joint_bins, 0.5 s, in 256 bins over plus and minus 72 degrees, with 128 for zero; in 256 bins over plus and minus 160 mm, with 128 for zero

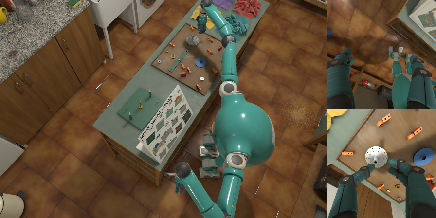R joints 106 120 -83 42 -77 102 20, 244 -788 155, 1 0 -100, -31 95 0, 30, tips 0 -24 146, 12 23 146, -12 23 147. L joints 117 100 -61 121 -63 104 -37, 388 314 169, -1 0 -100, 0 -100 0, 126, tips 0 75 145, 12 -74 147, -12 -74 147. Torso joints 380. Base. Camera 499 526 1520, 0 -42 -91, -100 -4 2

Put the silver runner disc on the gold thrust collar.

128 130 130 133 127 128 131 59 128 128 128 128 128 128 128 128 128 127 129 127 127 127 127 126 255 128 128 128 128 128 128 128 128 128 128 112 100 136
